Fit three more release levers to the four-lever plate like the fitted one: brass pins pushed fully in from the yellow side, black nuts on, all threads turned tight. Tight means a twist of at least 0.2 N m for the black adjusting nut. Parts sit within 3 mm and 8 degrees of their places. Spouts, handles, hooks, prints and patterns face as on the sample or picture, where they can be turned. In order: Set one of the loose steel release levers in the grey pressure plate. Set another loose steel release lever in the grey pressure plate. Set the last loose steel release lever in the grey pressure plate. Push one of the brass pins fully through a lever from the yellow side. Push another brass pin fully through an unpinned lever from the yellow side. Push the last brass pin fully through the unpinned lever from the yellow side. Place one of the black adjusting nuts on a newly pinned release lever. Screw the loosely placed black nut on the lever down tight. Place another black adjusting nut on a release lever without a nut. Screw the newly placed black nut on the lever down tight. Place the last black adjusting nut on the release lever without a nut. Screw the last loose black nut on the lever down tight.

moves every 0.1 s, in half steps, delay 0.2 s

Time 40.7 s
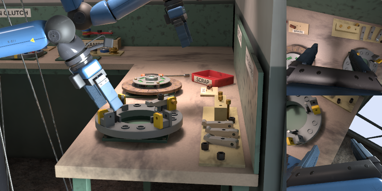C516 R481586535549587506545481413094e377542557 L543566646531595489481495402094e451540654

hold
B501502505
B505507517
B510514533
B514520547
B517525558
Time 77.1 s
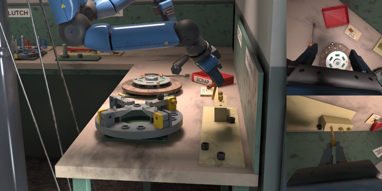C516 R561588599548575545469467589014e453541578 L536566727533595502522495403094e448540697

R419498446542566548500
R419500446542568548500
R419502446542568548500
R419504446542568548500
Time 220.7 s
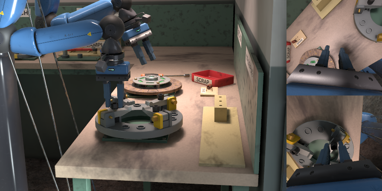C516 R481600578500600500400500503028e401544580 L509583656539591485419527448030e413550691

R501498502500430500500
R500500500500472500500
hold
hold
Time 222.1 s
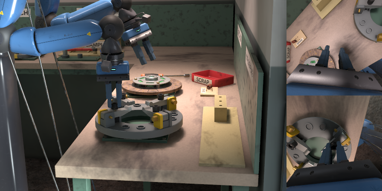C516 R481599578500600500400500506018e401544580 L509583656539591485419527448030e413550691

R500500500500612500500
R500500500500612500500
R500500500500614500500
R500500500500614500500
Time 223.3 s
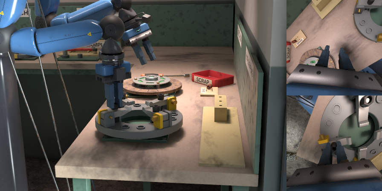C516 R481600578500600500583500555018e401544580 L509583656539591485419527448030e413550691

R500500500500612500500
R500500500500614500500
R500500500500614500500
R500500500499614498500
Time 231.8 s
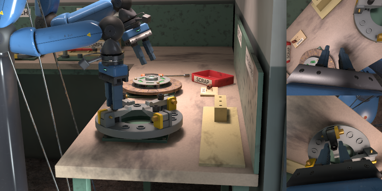C516 R481600578500600500437500578028e401544580 L509583656539591485419527448030e413550691

R500498500500388500500
R500500500500386500500
R500500500500386500500
R500500500500394500472
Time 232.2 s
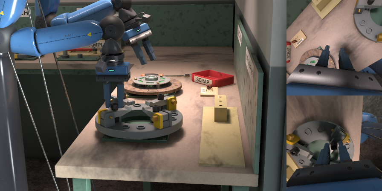C516 R481600578500600500400500503028e401544580 L509583656539591485419527448030e413550691

R500500500500432500500
R500500500500472500500
R500500500500492500500
hold
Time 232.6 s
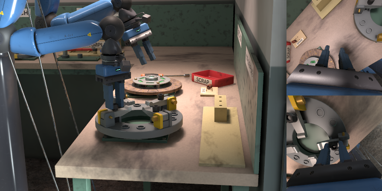C516 R481600578500600500421500439028e401544580 L509583656539591485419527448030e413550691

hold
hold
hold
R500500500500548500500
R500500500500596500500
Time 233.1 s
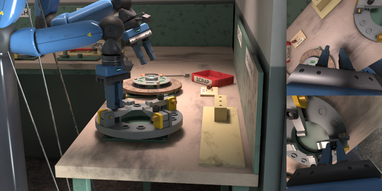C516 R481600578500600500425500433018e401544580 L509583656539591485419527448030e413550691

R500500500500612500500
R500500500500612500500
R500500500500612500500
R500500500500614500500
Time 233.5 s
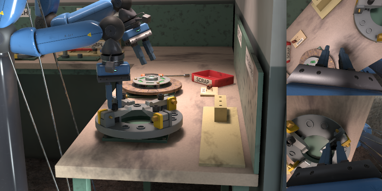C516 R481600578500600500400500496018e401544580 L509583656539591485419527448030e413550691

R500500500499614498500
R500500500499612498500
R500500500500612500500
R500500500500614500500
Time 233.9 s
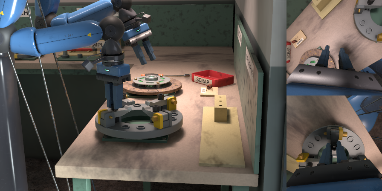C516 R481600578500600500424500566018e401544580 L509583656539591485419527448030e413550691

R500500500500614500500
R500500500500612500500
R500500500500612500500
R500500500499612498500
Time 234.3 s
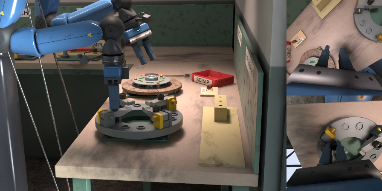C516 R481600578500600500501500600018e401544580 L509583656539591485419527448030e413550691

R500500500499614498500
R500500500500614500500
R500500500500614500500
R500500500500614500500
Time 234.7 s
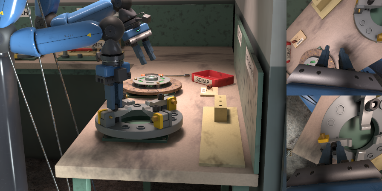C516 R481600578500600500583500556018e401544580 L509583656539591485419527448030e413550691

R500500500500612500500
R500500500500612500500
R500500500500614500500
R500500500500614500500
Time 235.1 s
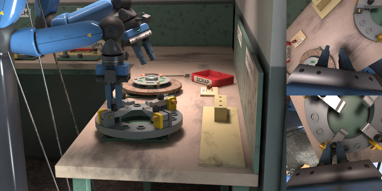C516 R481600578500600500599500484018e401544580 L509583656539591485419527448030e413550691

R500500500500612500500
R500500500500604500510
R500500500500570500500
R500500500500522500500
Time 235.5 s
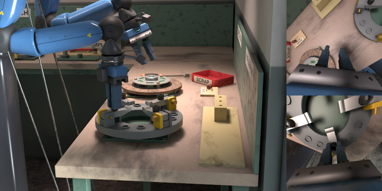C516 R481600578500600500543500410018e401544580 L509583656539591485419527448030e413550691

R500500500500460500500
R500498500500410500500
R500498500500390500500
R500500500500388500500
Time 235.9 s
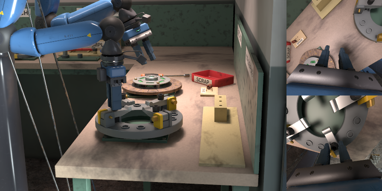C516 R481601578500600500536500407028e401544580 L509583656539591485419527448030e413550691

R500500500500388500500
R500500500500386500500
R500500500500386500500
R500500500500388500500
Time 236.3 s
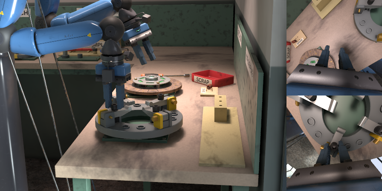C516 R481600578500600500597500476028e401544580 L509583656539591485419527448030e413550691

R500500500500388500500
R500498500500386500500
R498498501500386500500
R498500501500388500500
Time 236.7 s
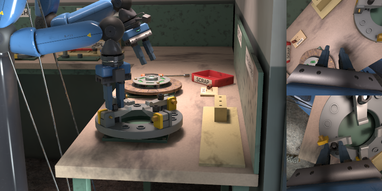C516 R481601578500600500587500549028e401544580 L509583656539591485419527448030e413550691

R500500500500388500500
R502500499500386500500
R500500500500386500500
R500500500498388501500
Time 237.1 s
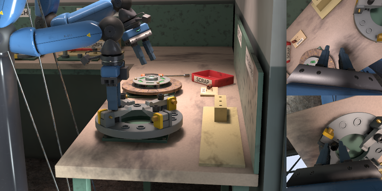C516 R481600578500600500508500600028e401544580 L509583656539591485419527448030e413550691

R500498500498388501500
R500498500500388500500
R500500500500386500500
R500500500500386500500
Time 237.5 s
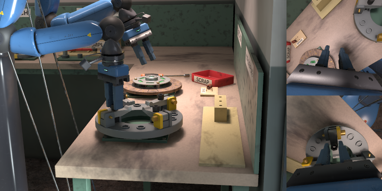C516 R481600578500600500429500570028e401544580 L509583656539591485419527448030e413550691

R500500500500386500500
R500500500500388500500
R500500500500388500500
R500500500500394500472
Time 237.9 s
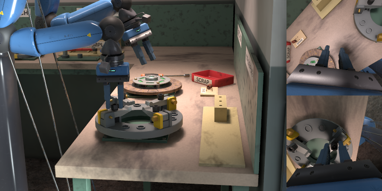C516 R481600578500600500400500491028e401544580 L509583656539591485419527448030e413550691

R500500500500430500500
R500500500500472500500
R500498500500492500500
hold
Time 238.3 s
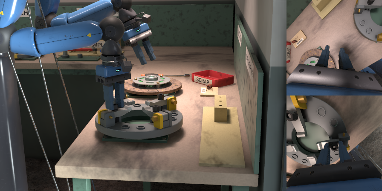C516 R481601578500600500424500435028e401544580 L509583656539591485419527448030e413550691

hold
hold
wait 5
R500496500500548500500
R500496500500596500500
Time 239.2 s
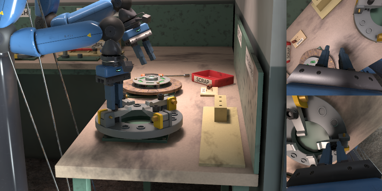C516 R481601578500600500426500433018e401544580 L509583656539591485419527448030e413550691

R501496502500612500500
R501496502500614500500
R501496502500614500500
R501496502500612500500
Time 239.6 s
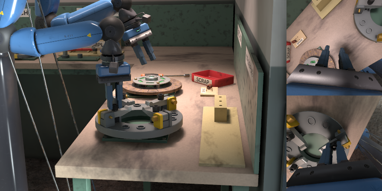C516 R481601578500600500401500484018e401544580 L509583656539591485419527448030e413550691

R501496502500612500500
R501496502500614500500
R500496500500614500500
R500496500500614500500
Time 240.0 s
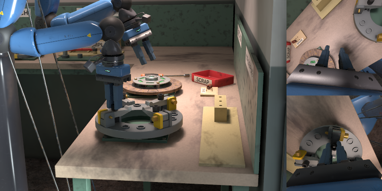C516 R481601578500600500417500556018e401544580 L509583656539591485419527448030e413550691

R501496502500614500500
R501496502500612500500
R501496502500612500500
R500496500500614500500
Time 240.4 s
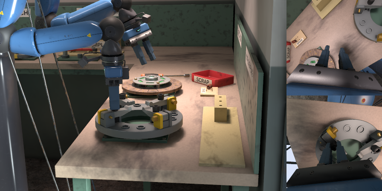C516 R481601578500600500501500600018e401544580 L509583656539591485419527448030e413550691

R500496500500614500500
R500496500500614500500
R500496500500614500500
R500496500500614500500
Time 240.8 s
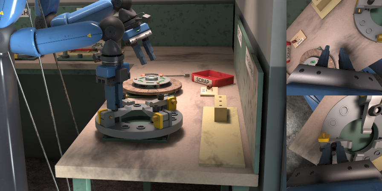C516 R481601578500600500577500564018e401544580 L509583656539591485419527448030e413550691

R500496500500614500500
R500496500500614500500
R500496500500612500500
R500496500500612500500
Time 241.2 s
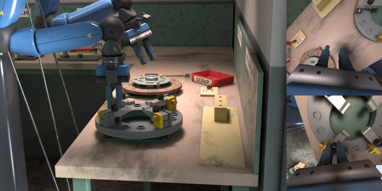C516 R481601578500600500600500494018e401544580 L509583656539591485419527448030e413550691

R500496500500614500500
R500496500500606500510
R500496500500570500500
R500496500500522500500
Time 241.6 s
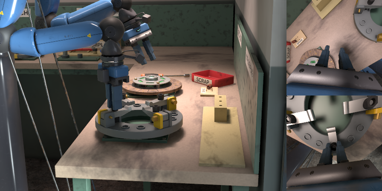C516 R481601578500600500551500414018e401544580 L509583656539591485419527448030e413550691

R500496500500462500500
R500496500500414500500
R498500501498394501500
R498500501500392500500
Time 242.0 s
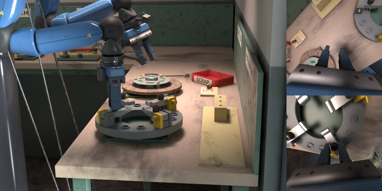C516 R481600578500600500535500406028e401544580 L509583656539591485419527448030e413550691

R500500500500392500500
R500500500500392500500
R500500500500392500500
R500500500500392500500
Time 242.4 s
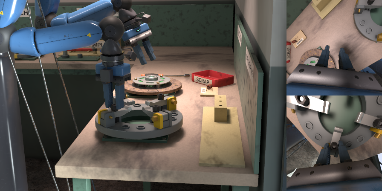C516 R481600578500600500588500452028e401544580 L509583656539591485419527448030e413550691

R500500500500392500500
R500500500498392501500
R500500500498392501500
R500500500500392500500
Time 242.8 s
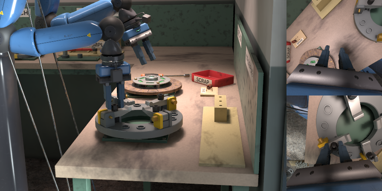C516 R481600578500600500591500542028e401544580 L509583656539591485419527448030e413550691

R500498500501392502500
R498498501500392500500
R500500500500392500500
R500500500500392500500
